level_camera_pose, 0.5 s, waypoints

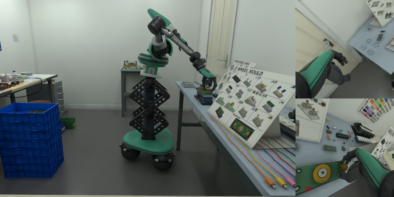R 396 263 1235, 0 100 1, 78 1 -63, 32, tips 15 23 125, 24 71 126, 6 70 125, -10 40 62, -22 39 56. L 383 39 2194, 1 100 0, -97 1 25, 36, tips 15 -21 124, 24 -72 125, 6 -73 126, -10 -40 66, -21 -39 60. Base. Camera 1164, 0 26 97, 100 -2 0
R599566559500600501578501437032t500500500i500500500m500500500r500500500l500500500 L596510798501600500403501525036t500500500i500500500m500500500r500500500l500500500 B500500500

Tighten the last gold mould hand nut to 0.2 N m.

R599566558501600500598500481033m500501500r500500503l500500503 Lm500501500r500500499
